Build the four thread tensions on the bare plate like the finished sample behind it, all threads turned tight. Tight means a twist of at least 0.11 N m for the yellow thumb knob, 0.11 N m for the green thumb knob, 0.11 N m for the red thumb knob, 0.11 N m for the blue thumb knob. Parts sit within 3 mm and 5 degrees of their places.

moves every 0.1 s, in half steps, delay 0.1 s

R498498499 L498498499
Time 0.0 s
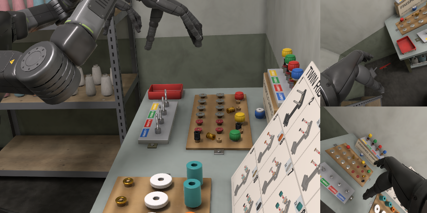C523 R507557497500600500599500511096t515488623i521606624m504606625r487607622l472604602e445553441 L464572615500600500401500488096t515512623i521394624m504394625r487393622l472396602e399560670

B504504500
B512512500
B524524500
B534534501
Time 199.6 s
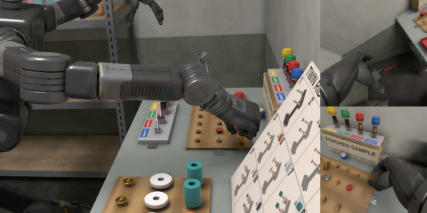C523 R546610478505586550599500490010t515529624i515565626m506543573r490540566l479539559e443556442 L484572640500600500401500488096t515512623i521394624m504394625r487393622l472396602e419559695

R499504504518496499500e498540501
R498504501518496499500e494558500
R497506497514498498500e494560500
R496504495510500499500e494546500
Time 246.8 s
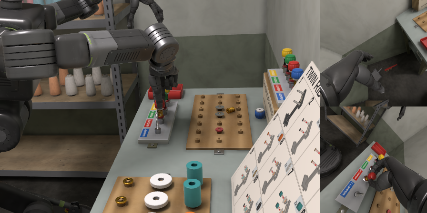C523 R496601513500600503509497600020t514530623i523565625m505565625r490542556l478542551e438544441 L484572640500600500401500488096t515512623i521394624m504394625r487393622l472396602e419560695

R498496501499526498500
hold
hold
R498496501
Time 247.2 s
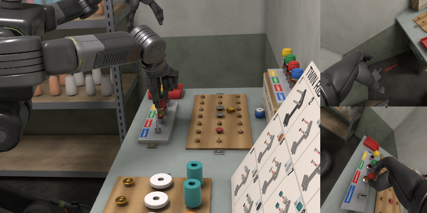C523 R496601513501600503527497596020t514530624i523565625m505565625r490542556l478542551e432546438 L484572640500600500401500488096t515512623i521394624m504394625r487393622l472396602e419560695

Rt501508498i499495499m500496498
R498496501500498500500t499500500i500499500m500499500
Rt500499500i500501500m500501500
R498496501500498500500t500499500i500502500m500502500
R498496499500480500500t500498500i500502500m500502500
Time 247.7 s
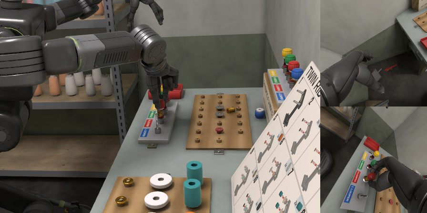C523 R496601513501600503526497596023t514528624i524566625m505566626r490542556l478542551e433546438 L484572640500600500401500488096t515512623i521394624m504394625r487393622l472396602e419560695

R498498499500450500500t500498500i500503500m500503500
R500498500500418500500t500498500
R501498502500394500500m500502500
R501496502500380500500t501498500r500499504l500499503
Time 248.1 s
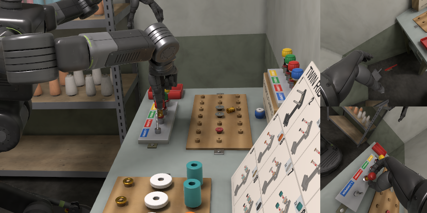C523 R496601512500600503490497599028t514526624i524569625m505569626r490542556l478542551e438545441 L484572640500600500401500488096t515512623i521394624m504394625r487393622l472396602e419560695

R501498502500374500500
R501496502500372500500m501500500r500497505l501498506e591490590
R499496502498374501500t500498501r500499505l500499503
R499496502498374499500r500500504l500500503
